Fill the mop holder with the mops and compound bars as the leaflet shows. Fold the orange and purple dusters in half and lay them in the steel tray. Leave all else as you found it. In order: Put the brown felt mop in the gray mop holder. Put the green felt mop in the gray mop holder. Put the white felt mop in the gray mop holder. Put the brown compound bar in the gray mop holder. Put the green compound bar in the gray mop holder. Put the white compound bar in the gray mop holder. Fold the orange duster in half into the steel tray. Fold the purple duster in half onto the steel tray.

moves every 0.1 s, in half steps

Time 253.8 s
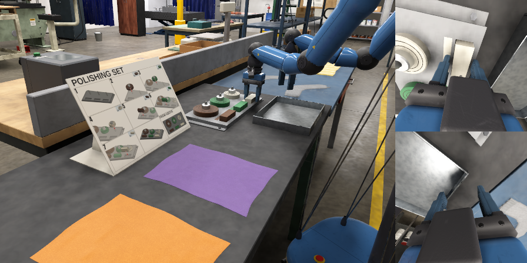C524 R606599616500600500470500595070e675555579 L565614608500600500587500450048e603552538

hold
hold
R488498493500498500500 L500484500
R474500488 L499468498
R455500482500496500500 L492456495500504500500
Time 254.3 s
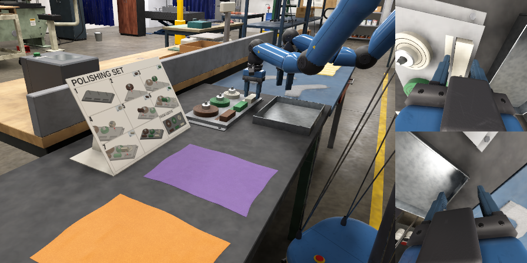C524 R602599614500600500469500595070e673554579 L565609608499600500586501450048e603552537

R441498474500492500500 L482450488500512500522
R437498472500492500500 L463450472500526500500
R442498473500494500500 L442454454499542498500
R455498479500496500500 L425458443499552498500
R470498486 L422462441500556500500
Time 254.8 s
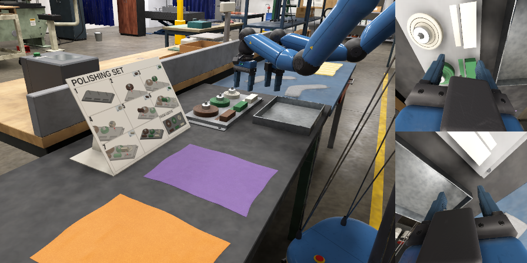C524 R587599608501600500463500593070e661547579 L550596597500600500564500423070e598552534

R487498494499498503500 L430470447500550500500
R497498499 L443476456500542500500
L458482468498530501500
R502500499500500500500 L473488480498520501500
R500500500 L486494490
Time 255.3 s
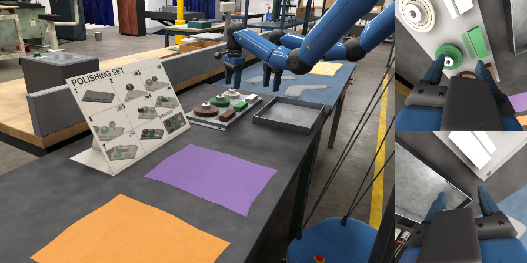C524 R586599607500600500463500593070e660547579 L537591588500600500537500407070e591551532

hold
hold
hold
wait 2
B500501500
B499504502
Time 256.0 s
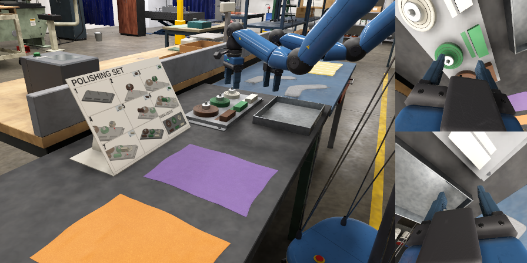C524 R585599607500600500463500593070e660547579 L537591588500600500538500407070e591551531

B498508505
B497513508
B497518510
B496522512
B495525515
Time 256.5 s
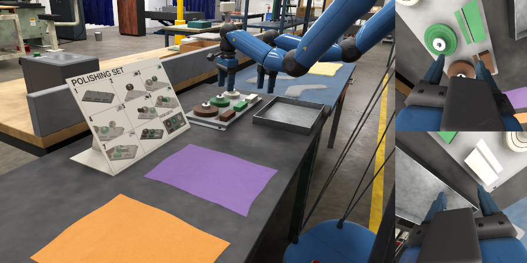C524 R576599596500600500459500591070e653547572 L528591575500600500541500409070e585551523

B494529517
B494533519
B493536521
B492539524
B491543525
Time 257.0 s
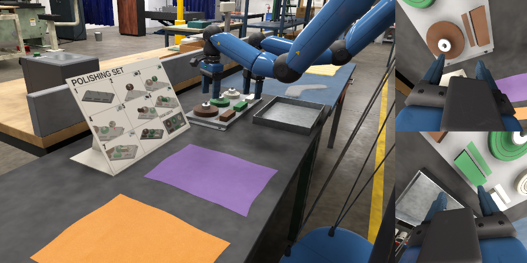C524 R556599573500600500452500588070e635547555 L510591548500600500548500413070e571551501

B490545526
B489547528
B489550530
B489551530
B489552531
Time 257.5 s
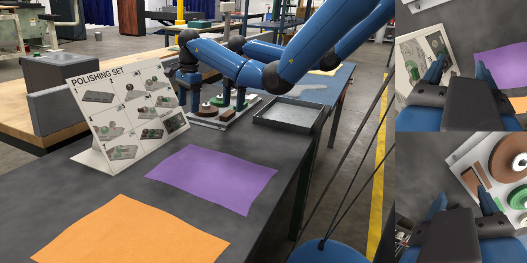C524 R532599537500600500442500582070e613547529 L489591507500600500558500418070e556551468

B489554532
B489555532
B488554532
R502498499 B488554532
B488554532
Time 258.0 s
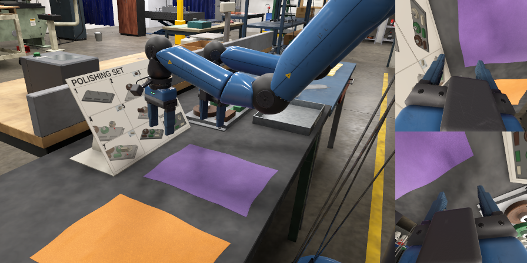C524 R510599495500600500433500574070e592547497 L471591460500600500568500426070e542551430

B489554532
B489552531
B489551530
B489549529
B490547528
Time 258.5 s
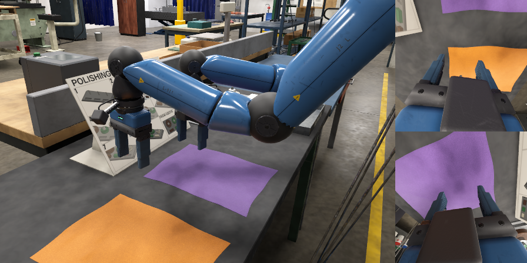C524 R494599453500600500425500566070e575547464 L460591413500600500576500435070e534551391

B491544526
B492542524
B492539523
B493535521
B494532519
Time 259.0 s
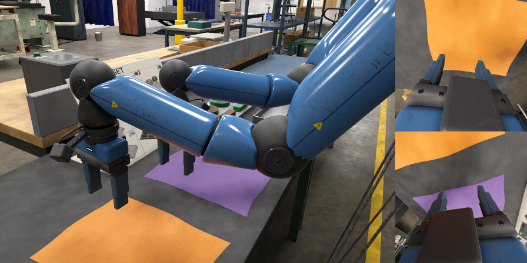C524 R486599419500600500419500559070e565547438 L455591377500600500581500442070e530551361

B494528517
B495524515
B496520512
B497517509
B498512507
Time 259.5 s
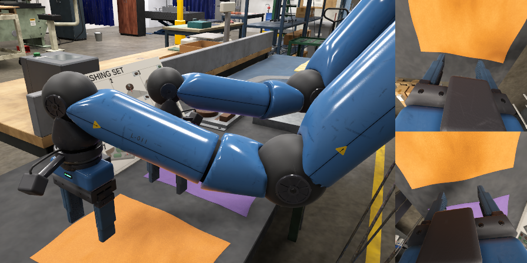C524 R482599401500600500416500555070e560547422 L454591358500600500584500446070e530551343

B499507505
hold
hold
hold
hold
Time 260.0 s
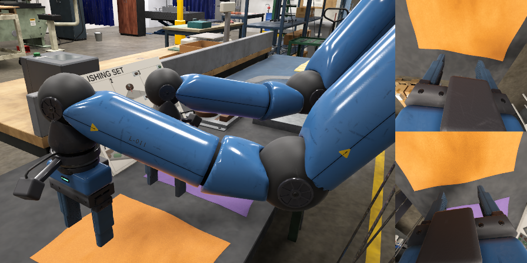C524 R482599400500600500416500554070e559547420 L453591356500600500584500446070e530551341

hold
hold
R501508497 L501512497
R501516497500498500500 L502528496500498500500
R500528496 L506548494
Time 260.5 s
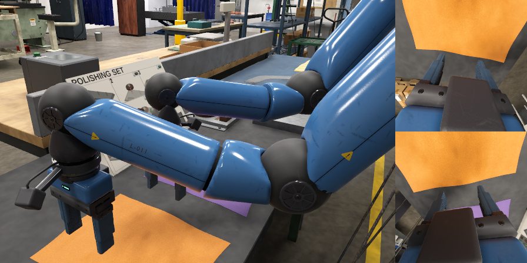C524 R482601399500600500415500553070e559547420 L454596355500600500585500447070e531551341

R497536492500496500500 L508562490500498500500
R498546489500496500500 L509574487500496500500
R498552489500496500500 L506578487500494500500
R499552491500496500500 L505568490
R500546496 L503550493499498503500
